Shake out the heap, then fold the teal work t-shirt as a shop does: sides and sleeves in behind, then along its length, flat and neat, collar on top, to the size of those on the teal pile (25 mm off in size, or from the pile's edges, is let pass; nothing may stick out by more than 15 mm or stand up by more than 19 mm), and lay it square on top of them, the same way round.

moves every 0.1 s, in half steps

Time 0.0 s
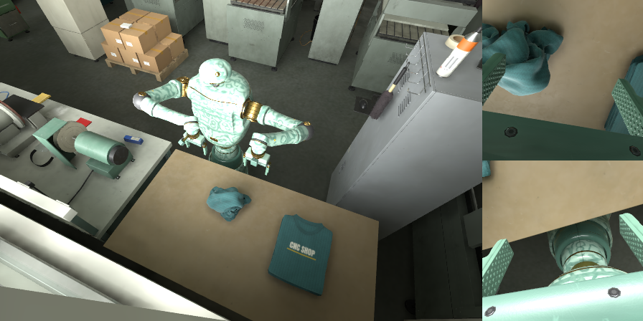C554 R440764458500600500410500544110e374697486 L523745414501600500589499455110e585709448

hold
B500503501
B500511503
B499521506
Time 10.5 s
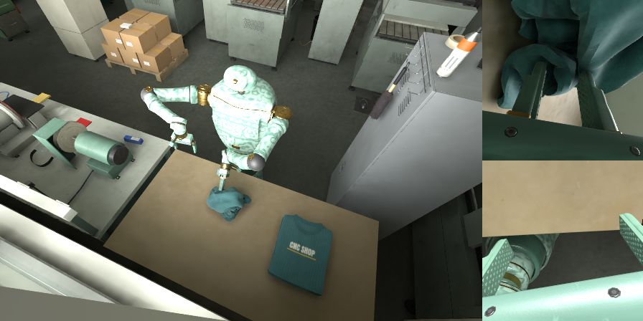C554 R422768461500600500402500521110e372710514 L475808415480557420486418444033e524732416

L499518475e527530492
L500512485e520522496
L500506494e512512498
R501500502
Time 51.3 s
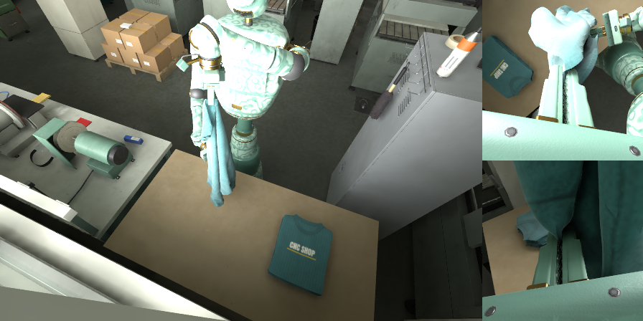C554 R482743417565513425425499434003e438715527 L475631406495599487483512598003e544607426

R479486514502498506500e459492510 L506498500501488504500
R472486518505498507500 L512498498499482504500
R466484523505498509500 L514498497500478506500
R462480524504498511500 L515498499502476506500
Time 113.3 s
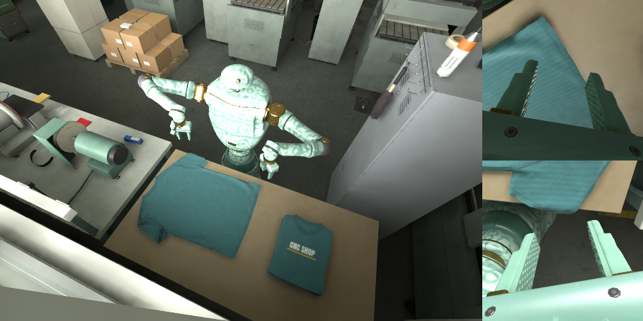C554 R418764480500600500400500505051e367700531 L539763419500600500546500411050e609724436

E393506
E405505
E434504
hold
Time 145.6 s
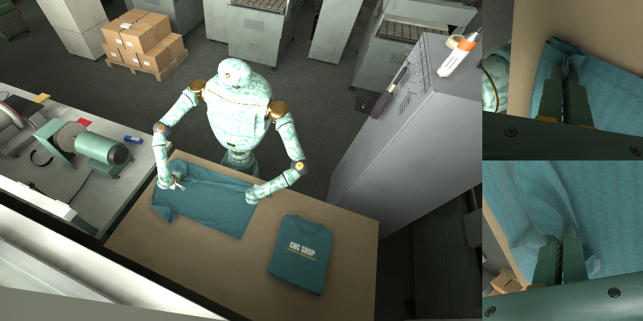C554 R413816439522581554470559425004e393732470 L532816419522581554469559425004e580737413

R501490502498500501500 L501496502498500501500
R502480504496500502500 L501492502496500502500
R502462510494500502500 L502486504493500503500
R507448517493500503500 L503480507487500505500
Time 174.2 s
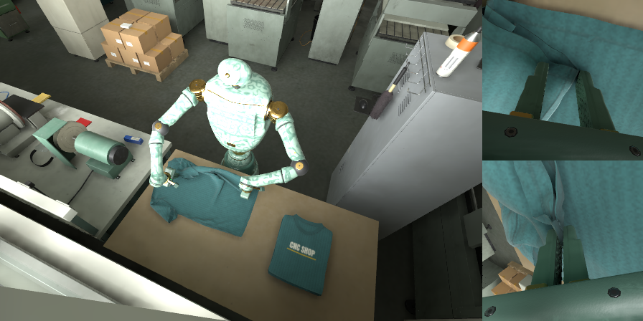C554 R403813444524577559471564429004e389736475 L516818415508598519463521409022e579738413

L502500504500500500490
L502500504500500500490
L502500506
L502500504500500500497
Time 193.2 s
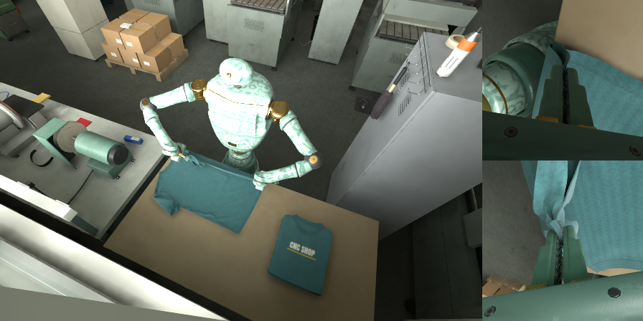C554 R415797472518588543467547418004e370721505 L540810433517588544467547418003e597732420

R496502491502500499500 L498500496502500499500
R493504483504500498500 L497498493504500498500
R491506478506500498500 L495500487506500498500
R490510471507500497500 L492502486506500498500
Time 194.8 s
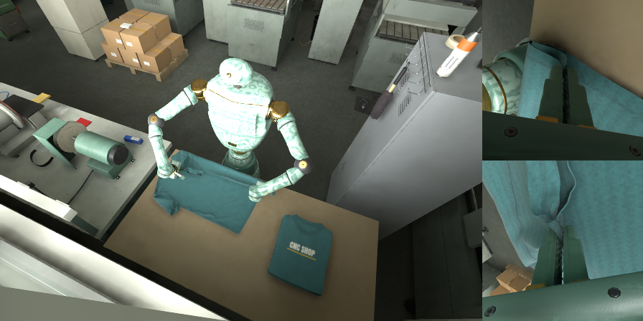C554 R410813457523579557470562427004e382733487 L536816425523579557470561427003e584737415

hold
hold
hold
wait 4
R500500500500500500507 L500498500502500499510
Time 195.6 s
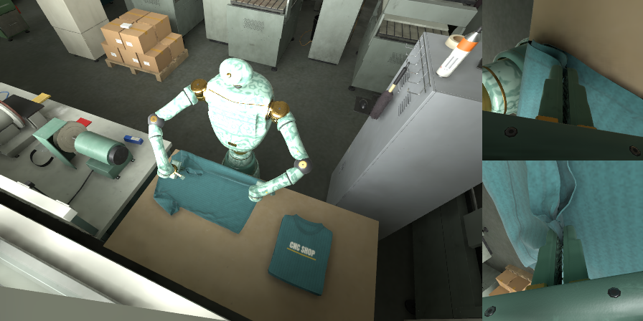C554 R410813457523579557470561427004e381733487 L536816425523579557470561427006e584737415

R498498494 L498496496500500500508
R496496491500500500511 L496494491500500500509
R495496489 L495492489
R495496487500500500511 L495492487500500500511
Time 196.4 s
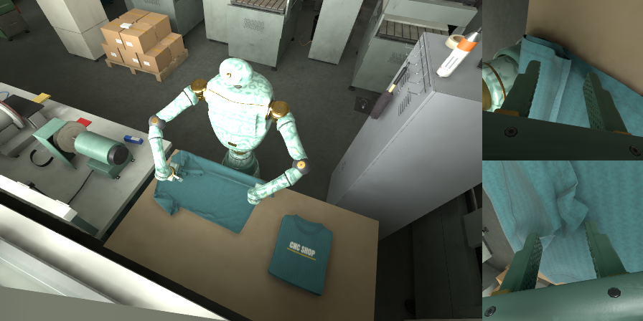C554 R408812452523579557470562427045e384733483 L535813420523579557471562427045e582736413

R495496487 L495490487
R494496485496500502500 L494488485
R490496476493500503500 L490482476
R486494467491500504500 L486474467498500501500
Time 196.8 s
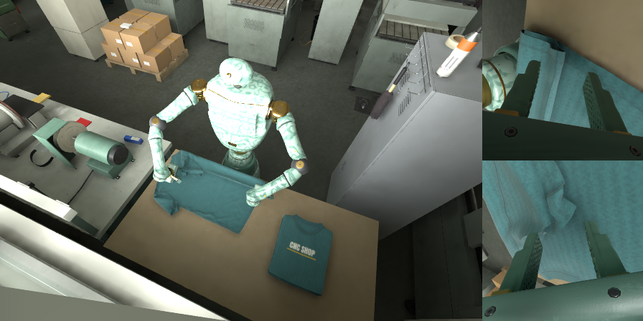C554 R406811447522581554470559425045e385733482 L533810415523579557470562427045e580734412

R486492467491500504500 L483470457491500504500
R490490476489500505500 L481472454485500506500
R493488488485500506500 L480472452480500508500
R494486496483500507500 L480472452478500509500
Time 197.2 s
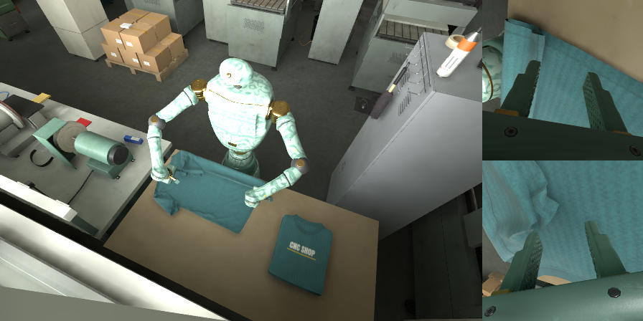C554 R404809443519586546467550420045e384731482 L528804404519586547468551420045e578730411

R494482500483500507500 L480472452476500510500
R493480503485500506500 L481474454476500510500
R492480507485500506500 L484476455475500508500
R493478509485500506500 L484476455475500508500
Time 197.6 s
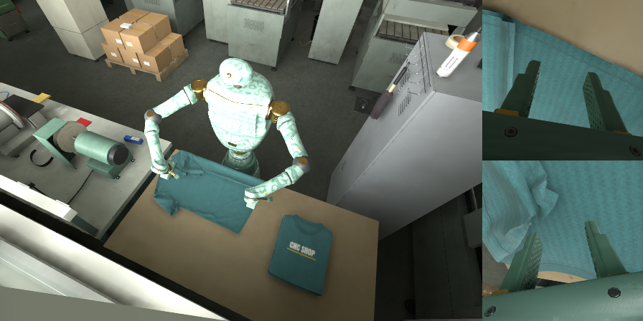C554 R403805443515592536465538414045e378727488 L524798394513594531465533412045e580727410

R492474512485500506500 L483476457476500510500
R490472517485500506500 L483478457476500510500
R492470523485500506500 L484480461476500510500
R491468525485500506500 L485480463476500510500
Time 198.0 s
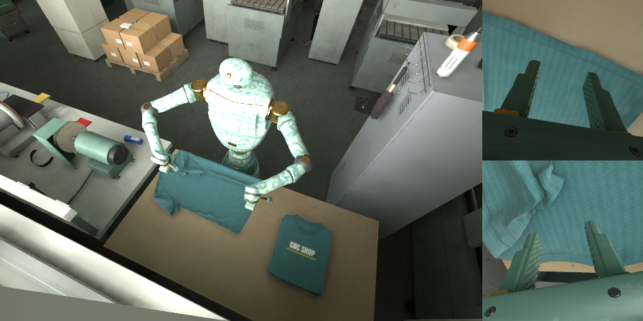C554 R401799447510596524464526411045e373723498 L520794385505599513463514408045e581725410

R492470527487500505500 L489482468478500509500
R494472528489500505500 L491488473481500508500
R498480522493500503500 L492492481487500505500
R499488513496500502500 L496494491493500503500
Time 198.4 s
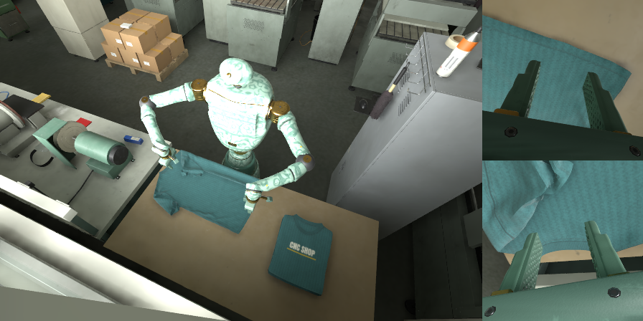C554 R400794452507598517463518409045e369720507 L518791380500600501462501407045e583724411

R499494507498500501500 L498498496
Re499490498
L500500500
hold
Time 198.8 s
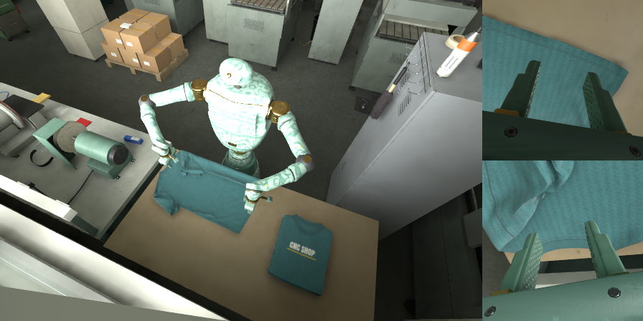C554 R399793453507598516463517409045e368718508 L518791379500600501462501407045e583724411

R501500502500500500497
R505502502498498501500
R513506505496496502492
R523514510494490502500
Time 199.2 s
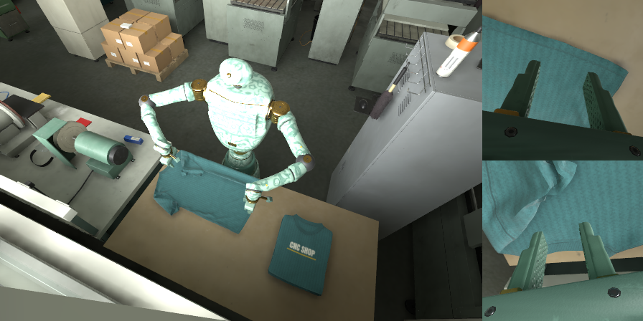C554 R401795454506599514465515408034e368719508 L518791379500600501462501407045e583724411

R533522512493486503489
R538532515490484502500
R538538515488482503489
R533542512488480503500
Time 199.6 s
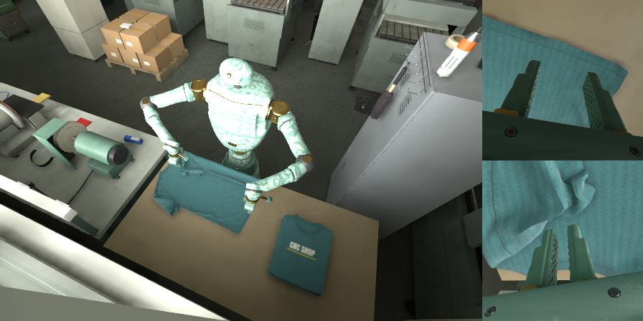C554 R408801456502600508476509403012e369723509 L518791379500600501462501407045e583724411

R525544509488480503495
R515548505490482502500
R508550503492486501500
R503548501494492500500
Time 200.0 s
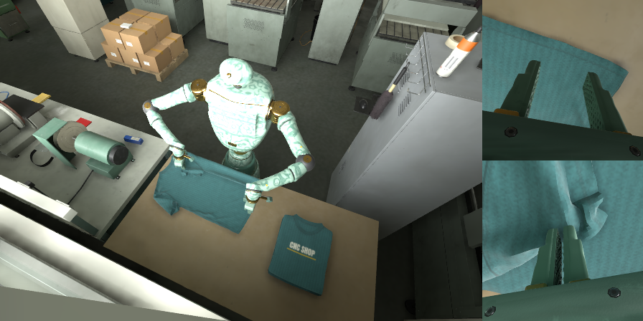C554 R412813457500600501489501401005e370729509 L518791379500600501462501407045e583724411

R500544500
R500532500
R500520500500502500511
R498510496
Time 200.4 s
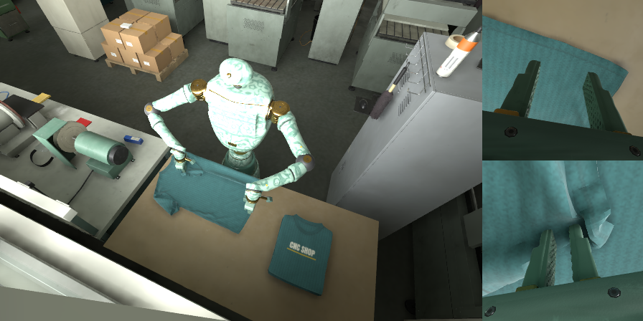C554 R412819457500600500489500401015e371733508 L518791379500600501462501407045e583724411

R500504494500500500509
R498500490
R499500487500500500511
R499502487
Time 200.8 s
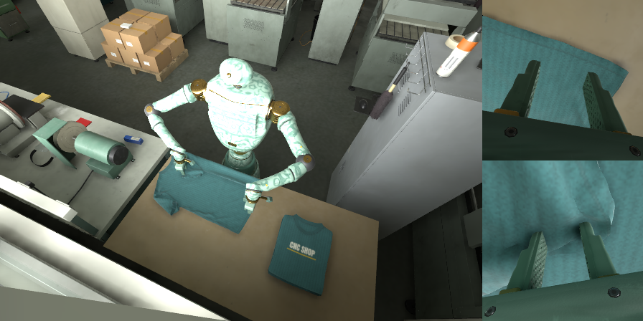C554 R412819455500600501490501401035e372733507 L518791379500600501462501407045e583724411

R498500490498500501510
R497500488
R497500488500500500510
R499500487
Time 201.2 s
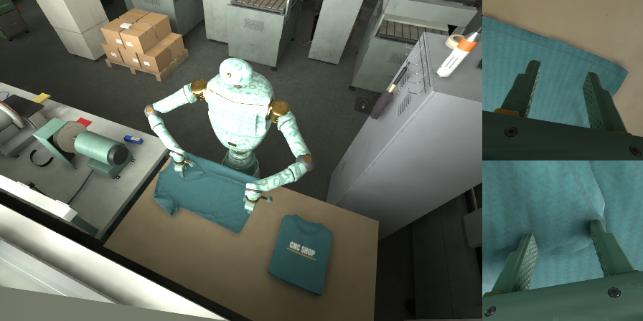C554 R412819453500600500490500401055e372733505 L518791379500600501462501407045e583724411

R500500489500500500510
R498500490
R498500490498500501510
R499500487
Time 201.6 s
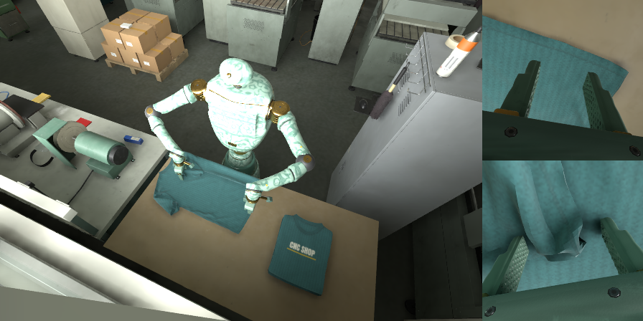C554 R411819450500600500490500401075e373733504 L518791379500600501462501407045e583724411

R500500489500500500500
R500500494
hold
hold
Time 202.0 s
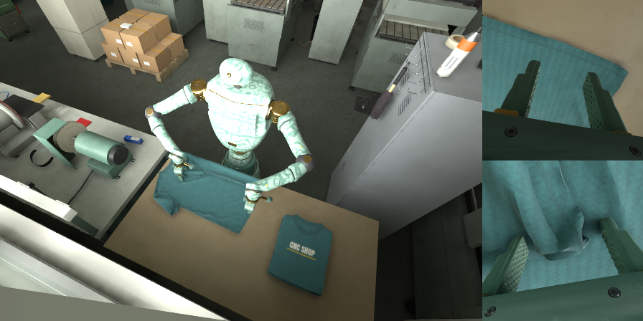C554 R411819449500600500490500401075e373734502 L518791379500600501462501407045e583724411

R496478502500504500497
R492456501502508499494
R483446501504512498500
R477444501504516498496
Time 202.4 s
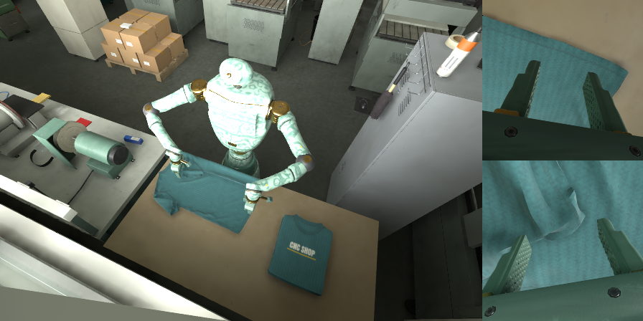C554 R409810449501600502483502402065e372729504 L518791379500600501462501407045e583724411

R475444502506518500500
R473444502508520499496
R475446502506520498500
R475448502506520498500
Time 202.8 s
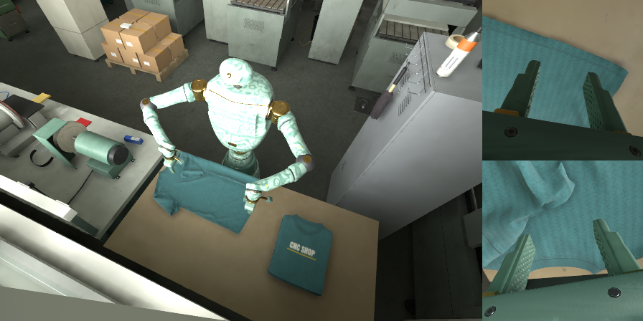C554 R403798449503600506468506405061e369723507 L518791379500600501462501407045e583724411

R481460501506514500500
R489476500504508500500
R496488500502504499500
hold
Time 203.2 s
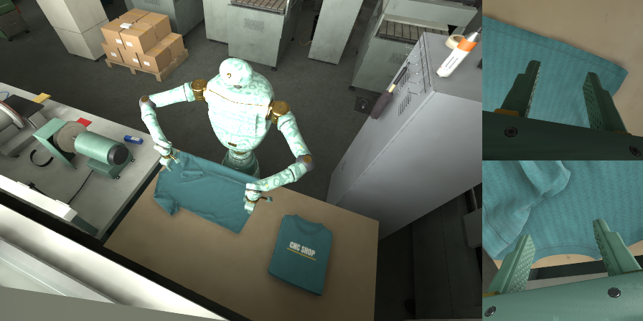C554 R401794449503600508463509408061e369719508 L518791379500600501462501407045e583724411

hold
hold
R502500499 L503498501 B500500499
R505500496500498500500 L510498503498498501500 B501500497
R510500492500496500500 L518500506497496499500 B501500493
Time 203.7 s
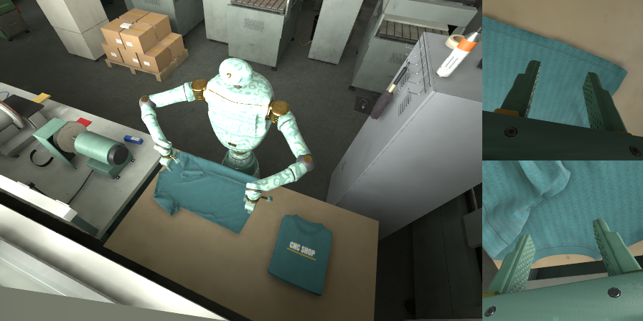C554 R401794449504600508463509408061e369720508 L518791379500600500463500407045e584724411

R512500486500496500500 L523500508499496498500 B501500489
R515498485500494500500 L527498508500494500500 B502500486
R518498481500492500500 L534498509500492500500 B503500483
R521500478498492501500 L539500509500492500500 B503501481
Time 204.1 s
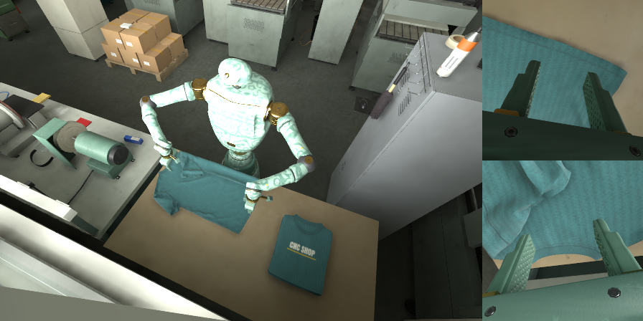C554 R401794449503600509463509407061e369720508 L518791379500600500463500407045e584723409

R522500476498492501500 L543500511500492500500 B503501479
R523498478500492500500 L544498512500492500500 B503500478
R522498478500492500500 L542498512502492499500 B503500479
R520500478500492500500 L540500511502492499500 B503500480
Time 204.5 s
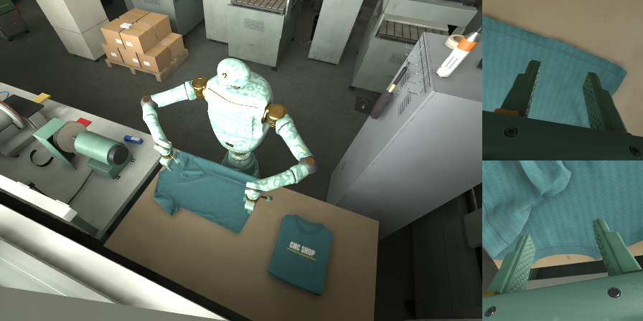C554 R401794449503600508463509408061e370721509 L518791380500600500463500407045e585722406

R520500478500492500500 L539500509500492500500 B503500481
R517498481500494500500 L534500508500494500500 B503500483
R514498485500496500500 L526498508500496500500 B502500486
R510500489498496501500 L519498505500496500500 B501500490
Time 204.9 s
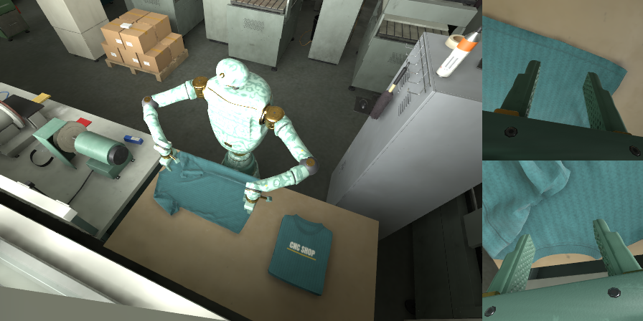C554 R400794449503600509463509408061e371721509 L518791379500600500462500407045e586721404

R509500495 L514498503 B501501493
hold
L503500501
hold
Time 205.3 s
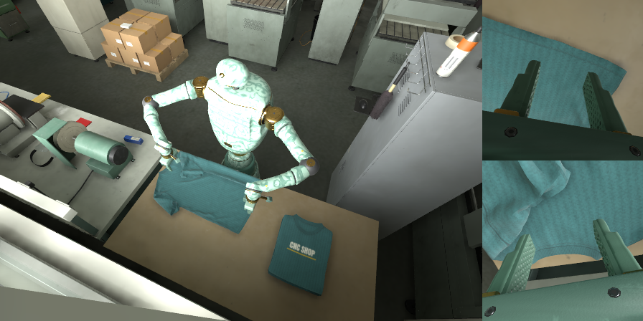C554 R401794449503600508462508408061e372722510 L518791379500600500462500407045e586721403

R498498501
hold
hold
hold
R501500494498500501497 L499500498
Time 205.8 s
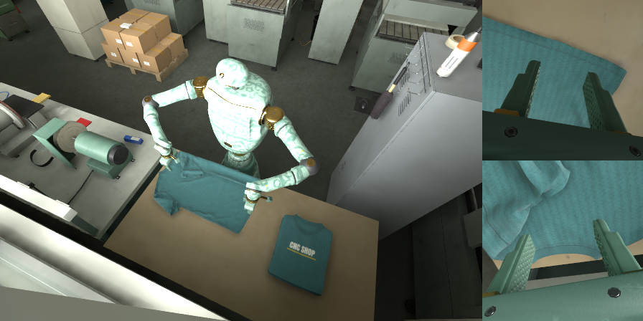C554 R400794449503600508462508408061e372721510 L518791379500600500462500407045e586721403

R501500487494500502500 L496502493502500499500
R502502473489500505500 L491506486503500498500
R503504460484500508495 L487510480506500498497
R504506450479500508500 L484512475506500498500
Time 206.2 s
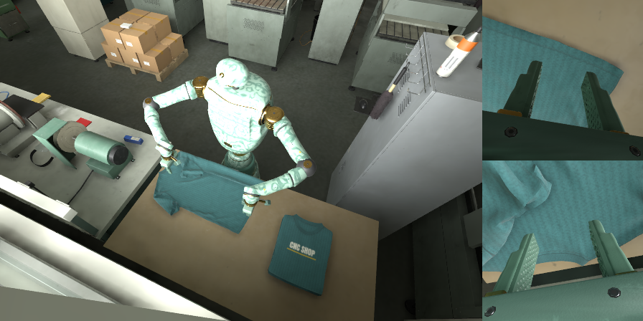C554 R401794443499600500462500407053e373723508 L516792376501600503462503407042e582722402

R504506443475500509497 L483514473506500498500
R505506440473500510500 L482514471506500498500
R506506442474500512497 L482514471505500497500
R505504440474500512500 L482514471505500497500
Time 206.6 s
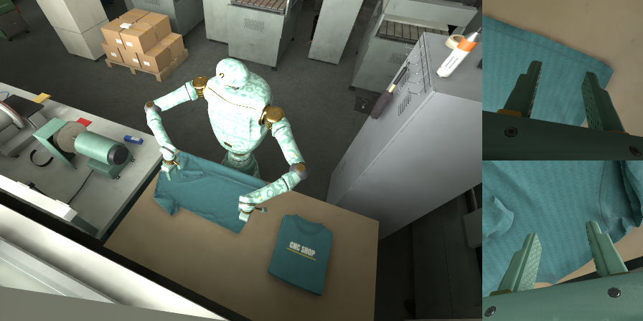C554 R402796429491598480463478410047e375726504 L512796369503600508462509408042e574724399

R505502440473500510496 L482514471508500497500
R503504441475500509500 L482514471508500497500
R504504443476500510500 L482514471506500498497
R505504447478500509500 L484512475503500498500
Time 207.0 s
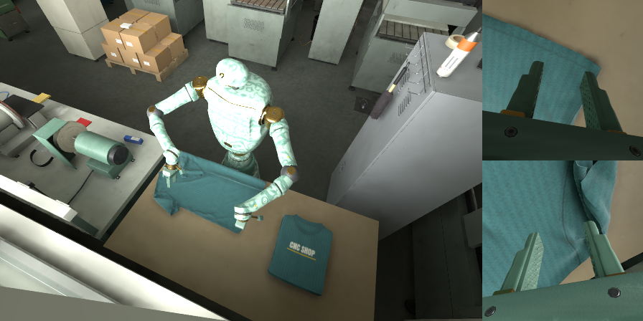C554 R403797416484591463466460415043e378730500 L507799362505599514463515409039e564727396

R503502456479500508497 L486510478503498498500
R502500470484500505500 L490508485
R503500482490498504500 L495504492502500499500
R502498492
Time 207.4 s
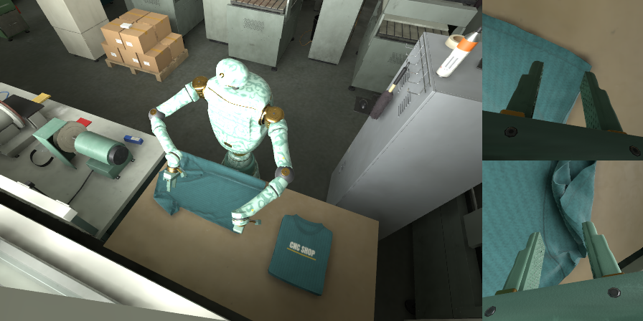C554 R403797410482587454468451419040e380733498 L506801359506598517463518409039e557729395

R502498499498500501500
hold
L500500500
hold
R500500500
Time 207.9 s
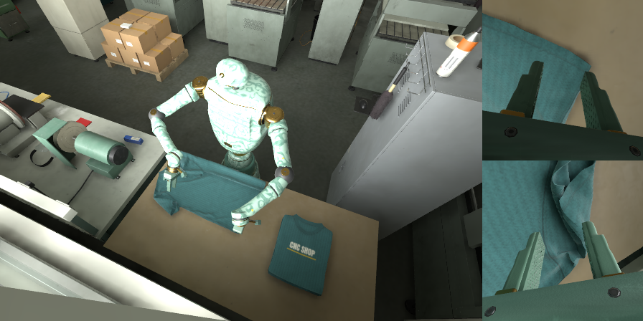C554 R403797410481587454468450419040e380733498 L505801359506598516463517409039e557729395

R498500497502500499500 L499502498
R497502492503500498500 L495504496
R494504487508500497500 L489510493
R493508481511500495500 L483516492502500499497
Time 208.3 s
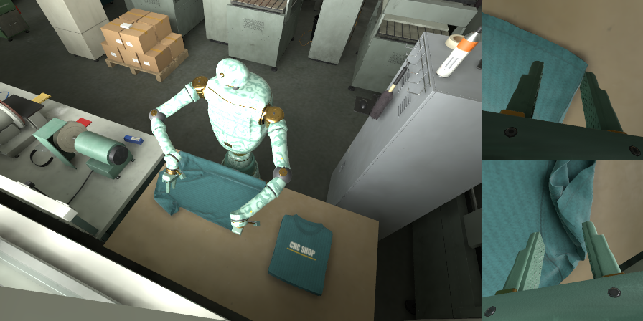C554 R402798407483589458467454417040e381733495 L504803358507598517463518409039e554730395

R493512478513500494500 L482520490
R493518478515500493500 L482522490
R493524481516500492500 L483526492500500500500
R495526484517500494500 L487526494500500500497
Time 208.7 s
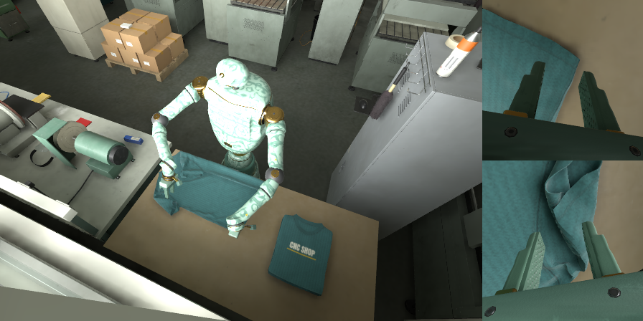C554 R401803402488594469465467413040e387733488 L500808355507598518463519409033e545733396

R497528488517500494500 L492526495
R497530492515500493500 L495528496500500500500
R497532495511500495500 L497530499
R498534497510500496500 L499530503
